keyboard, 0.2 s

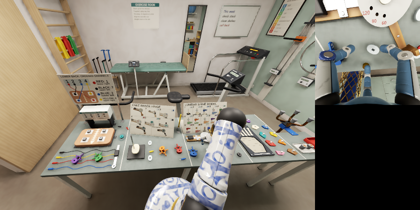R 415 789 476, 0 100 1, 84 0 -54, 68, tips 0 -42 147, 36 21 147, -36 21 147. Base. Camera 852, 0 61 79, 100 0 0

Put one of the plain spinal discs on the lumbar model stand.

> d4 f17 j1 x9 thumb 0 1 0
